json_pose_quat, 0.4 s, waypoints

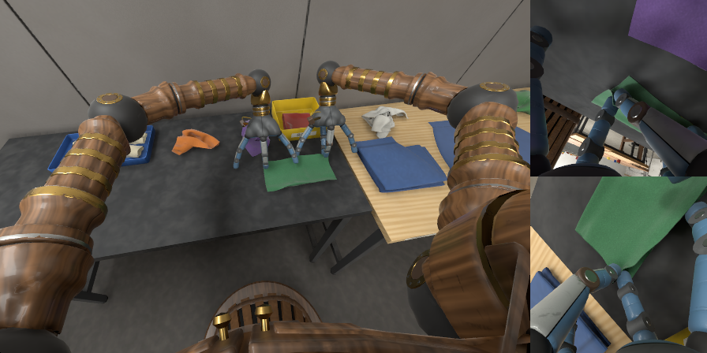R 623 -351 34, -50 0 -87, 86 -13 -50, 0, tips 0 -9 181, 116 0 177, 2 8 183, -116 0 177. L 610 -104 34, -50 0 -87, 86 -14 -49, 0, tips 0 5 181, 116 0 177, 0 -11 182, -115 0 177. Base. Head -10 54. Camera 110 -15 647, 57 -10 -81, -17 -99 0
{"right": {"position": [0.623, -0.351, 0.034], "rotation": [0.173, -0.727, -0.635, 0.194], "gripper": 0.000, "thumb": [0.000, -0.009, 0.181], "index": [0.116, 0.000, 0.177], "middle": [0.002, 0.008, 0.183], "ring": [-0.116, 0.000, 0.177]}, "left": {"position": [0.610, -0.104, 0.034], "rotation": [0.169, -0.728, -0.635, 0.193], "gripper": 0.000, "thumb": [0.000, 0.005, 0.181], "index": [0.116, 0.000, 0.177], "middle": [0.000, -0.011, 0.182], "ring": [-0.115, 0.000, 0.177]}, "base": [0.000, 0.000, 0.000], "head": [-0.172, 0.942]}

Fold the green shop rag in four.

{"right": {"position": [0.625, -0.351, 0.037], "gripper": 0.026, "thumb": [0.000, -0.025, 0.179], "index": [0.140, 0.000, 0.162], "middle": [0.000, 0.024, 0.177], "ring": [-0.141, 0.000, 0.162]}, "left": {"position": [0.611, -0.104, 0.037], "gripper": 0.029, "thumb": [0.000, 0.025, 0.180], "index": [0.145, 0.000, 0.159], "middle": [0.000, -0.025, 0.178], "ring": [-0.140, 0.000, 0.162]}}
